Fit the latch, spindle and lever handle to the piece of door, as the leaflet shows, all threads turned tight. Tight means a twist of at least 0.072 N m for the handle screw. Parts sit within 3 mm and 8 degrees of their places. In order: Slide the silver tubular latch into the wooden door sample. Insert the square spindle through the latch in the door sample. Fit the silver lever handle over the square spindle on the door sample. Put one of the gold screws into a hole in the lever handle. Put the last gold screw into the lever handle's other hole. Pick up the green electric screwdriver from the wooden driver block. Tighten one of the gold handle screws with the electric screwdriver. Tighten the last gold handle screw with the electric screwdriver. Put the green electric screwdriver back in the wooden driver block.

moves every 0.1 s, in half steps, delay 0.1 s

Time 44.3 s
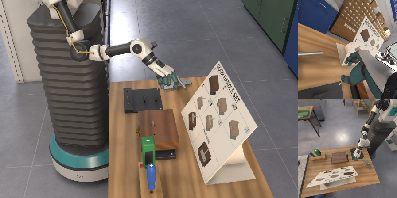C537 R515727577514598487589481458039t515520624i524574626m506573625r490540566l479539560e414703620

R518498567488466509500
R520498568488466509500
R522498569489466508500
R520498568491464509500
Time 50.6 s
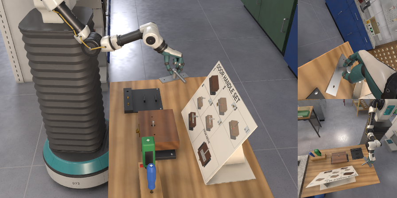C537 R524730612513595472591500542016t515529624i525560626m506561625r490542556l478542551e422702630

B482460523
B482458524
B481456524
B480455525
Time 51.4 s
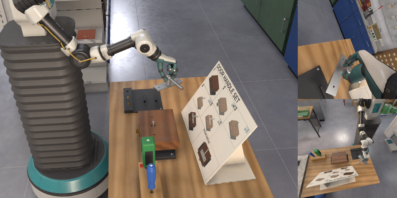C537 R516730597517595474584500554016t515529624i525560626m506561625r490542556l478542551e413702604

B482457524
B482459523
B483462522
B484465520
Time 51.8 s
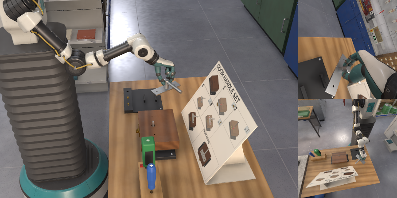C537 R513730590519595476580500560016t516529624i525560626m506561625r490543556l478542551e410702589

B486467518
B487471516
B489475514
B490479512
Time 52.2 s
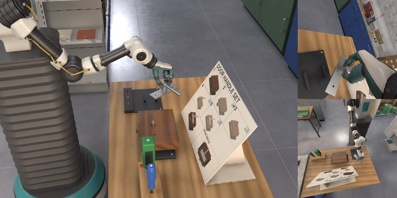C537 R511730584520595477576500565016t516529624i525560626m506561625r490543556l478542551e408702577

B492483510
B494488507
B497492504
hold
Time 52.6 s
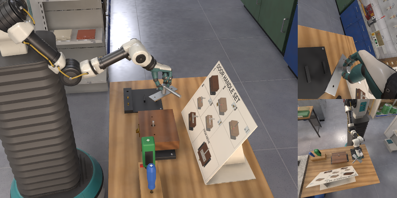C537 R510730580521595477574500567016t516529624i525560626m506561625r490543556l478542551e407702570

hold
hold
hold
hold
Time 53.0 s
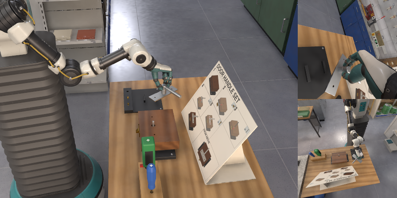C537 R510730580521595477574500567016t516529624i525560626m506561625r490543556l478542551e408702570

hold
hold
hold
hold
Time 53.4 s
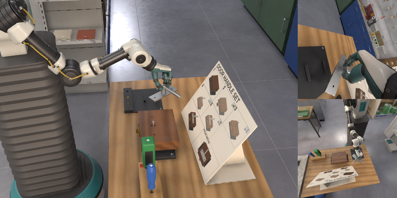C537 R510730580521595477574500567016t516529624i525560626m506561625r490543556l478542551e408702570

R496474500
R495454493500496500500
R492442473500488500500
R487444449500478500500
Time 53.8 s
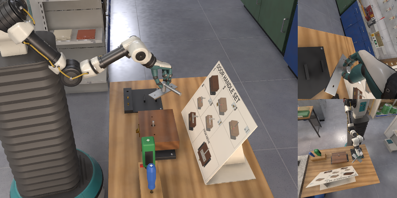C537 R510725579521595478573500569016t516529624i525560626m506561625r490543556l478542551e408702569

R481456430500470500500
R479470418500464500500
R477478412500462500500
R479480413500464500500
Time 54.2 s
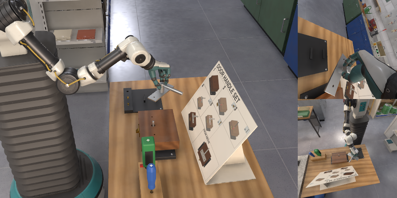C537 R506717561526595484552500585016t516529624i525560626m506561625r490543556l478542551e410699544

R478480415500462500500
R478482415500462500500
R479480413500462500500
R479480413500464500500
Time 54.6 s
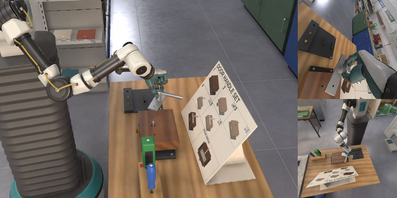C537 R502714543530595492527500596016t516529624i525560626m506561625r490543556l478542551e408690522

R479480413500464500500
R480482416502464501500
R480492421502464501500
R482506433500470500500t501515496i497490497
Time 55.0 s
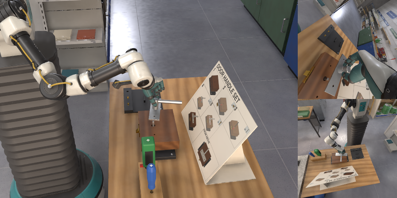C537 R499711527531595499504499600016t516529624i525560626m506561625r490543556l478542551e409681512

R486520458498480499500
R492526485
R496516498
R496502503
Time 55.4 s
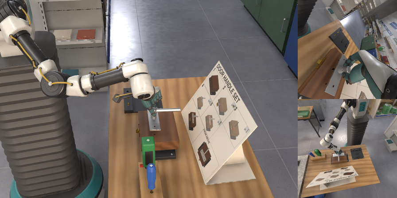C537 R497717519531595503491500600017t516529624i524560626m506561625r490543556l478542551e411677511

R496494503500500500500
hold
hold
R496498503504498497500
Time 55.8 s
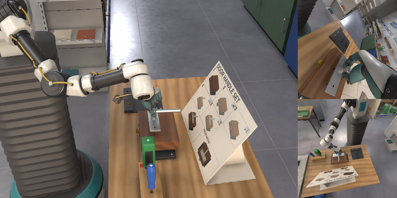C537 R497717519531595503492500600017t515529624i524560626m506561625r490543556l478542551e411677511

R496502503507498495500
R496506500509498496500
R496510500
R496510500504500497500
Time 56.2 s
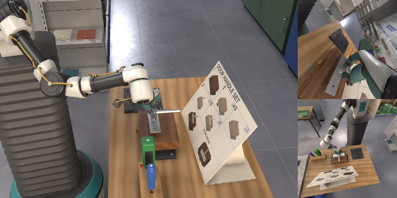C537 R497719519532594508490495599017t515529624i524560626m506561625r490543556l478542551e411677511

R496510503
hold
hold
R496494503
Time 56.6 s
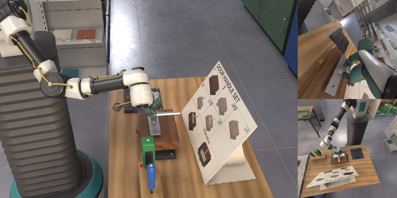C537 R497722519533594509490494599017t515529624i524560626m506561625r490543556l478542551e410678511

hold
R496496503
R495504502t500515496i499491497
R494512499
R496512500
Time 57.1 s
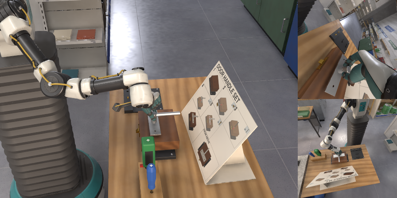C537 R497723519533594509490494599016t515529624i524560626m506561625r490543556l478542551e410678511

R496508503
R496500503
hold
hold
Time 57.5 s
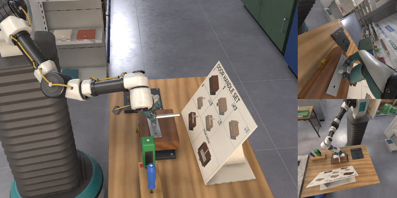C537 R497725518533594509490494599016t514529624i525560626m506561625r490543556l478542551e410679512

R497490501t503515495
R497484501
R496478503
R496478503
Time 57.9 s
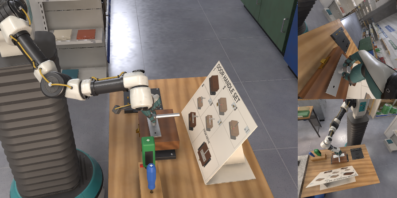C537 R497723518533594509490494599016t515529624i525560626m506561625r490543556l478542551e410678511

hold
hold
R496494503
hold
hold
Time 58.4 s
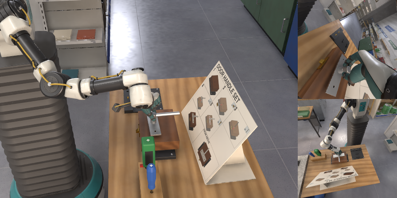C537 R497722518533594509490494599016t515529624i525560626m506561625r490543556l478542551e410678511

R496498503500504500500
R496504503502508501500
R496508503
R496506503501504498500
R496502503
